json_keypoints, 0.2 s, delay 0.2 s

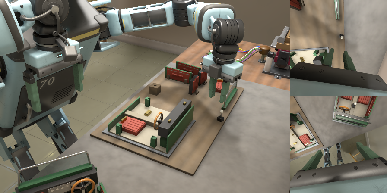R 389 -188 237, 0 0 -100, 0 -100 0, 110. L 588 250 117, 0 -1 -100, 99 -14 1, 30. Base. Camera 925 -559 609, -52 68 -51, 78 62 2
{"right": {"points": [389.2, -187.8, 357.4, 389.2, -122.8, 237.4, 389.2, -252.8, 237.3]}, "left": {"points": [587.9, 250.4, 236.6, 613.1, 246.2, 116.7, 563.7, 253.2, 116.5]}, "base": [0.0, 0.0, 0.000]}

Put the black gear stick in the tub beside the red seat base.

{"right": {"points": [389.3, -187.9, 357.3, 389.3, -122.9, 237.3, 389.2, -252.9, 237.3]}, "left": {"points": [600.1, 284.1, 215.8, 625.4, 278.9, 96.0, 576.4, 288.1, 95.6]}}
